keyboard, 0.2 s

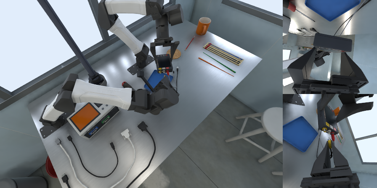R 76 512 374, 50 35 79, 48 -87 8, 9. L 77 505 480, 6 61 -79, 100 -2 6, 75. Camera 676, -6 87 50, 100 7 0

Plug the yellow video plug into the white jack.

R> a2 w1 x9 L> a2 s1 e1 x5
